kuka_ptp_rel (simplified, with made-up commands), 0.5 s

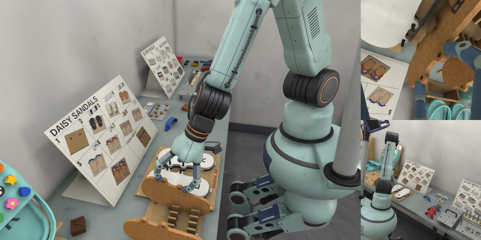R joints -44 16 128 -61 14 8, 329 305 111, 34 18 -92, -7 98 17, 103, tips 0 -92 143, 38 20 147, -39 21 147. Torso joints 203. Base. Camera 201 724 587, 21 -81 -54, -97 -24 -1

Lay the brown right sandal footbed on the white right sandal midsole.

PTP_REL {A1 -0.09, A2 -1.58, A3 -0.13, A4 5.25, A5 0.91, A6 -5.36}
GRIP(88.3)
SET_index({index_x -2.7, index_y 1.7, index_z -0.1})
